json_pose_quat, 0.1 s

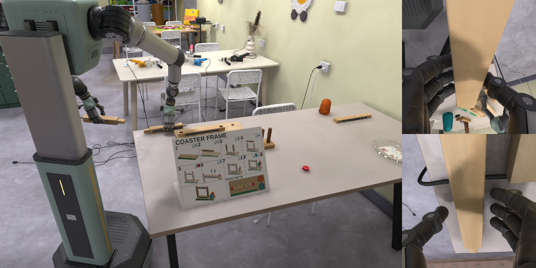R 502 -284 777, -10 19 -98, -89 -46 0, 57, tips 0 -38 145, 23 36 146, 0 37 147, -23 37 147. L 340 58 878, 16 -38 -91, 99 2 17, 30, tips 0 24 144, 23 -24 147, 0 -24 147, -23 -24 147. Base. Camera -1001 -744 1594, 86 13 -49, 16 -99 1
{"right": {"position": [0.502, -0.284, 0.777], "rotation": [0.057, -0.849, 0.518, 0.091], "gripper": 0.057, "thumb": [0.000, -0.038, 0.145], "index": [0.023, 0.036, 0.146], "middle": [0.000, 0.037, 0.147], "ring": [-0.023, 0.037, 0.147]}, "left": {"position": [0.340, 0.058, 0.878], "rotation": [0.198, 0.697, 0.685, -0.080], "gripper": 0.030, "thumb": [0.000, 0.024, 0.144], "index": [0.023, -0.024, 0.147], "middle": [0.000, -0.024, 0.147], "ring": [-0.023, -0.024, 0.147]}, "base": [0.000, 0.000, 0.000]}

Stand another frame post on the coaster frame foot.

{"right": {"position": [0.501, -0.282, 0.767], "rotation": [0.057, -0.849, 0.518, 0.089], "gripper": 0.055, "thumb": [0.000, -0.037, 0.145], "middle": [0.000, 0.036, 0.147], "ring": [-0.023, 0.036, 0.147]}, "left": {"gripper": 0.016, "thumb": [0.000, 0.005, 0.137], "index": [0.023, -0.013, 0.144], "middle": [0.000, -0.013, 0.144], "ring": [-0.023, -0.013, 0.144]}}
